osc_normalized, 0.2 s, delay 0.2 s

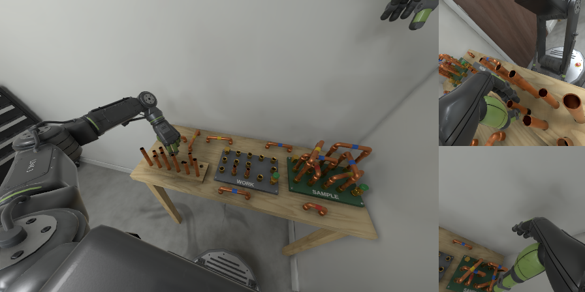R 552 -180 522, 0 0 -100, 100 -4 0, 96, tips 15 -12 123, 21 106 124, 4 106 125, -13 107 122, -28 104 102. L 422 360 69, -2 -3 -100, 43 90 -3, 7, tips 15 -35 124, 24 -57 125, 6 -58 125, -9 -40 59, -21 -39 53. Base. Camera 99 27 560, 64 22 -74, 32 -95 0

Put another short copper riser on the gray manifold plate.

[0.000, 0.000, 0.000, 0.000, 0.000, 0.000, -1.00, 0.000, 0.000, 0.000, 0.000, 0.000, 0.000, 0.000, 0.000, 0.000, 0.000, 0.000, 0.000, 0.000, 0.000, 0.000, 0.042, -0.158, 0.159, 0.000, -0.002, 0.155, 1.00, 0.002, -0.007, -0.004, -0.002, 0.009, -0.006, 0.001, 0.006, -0.006, -0.003, -0.005, -0.006, 0.000, 0.000, 0.000, 0.000, 0.000, 0.000]
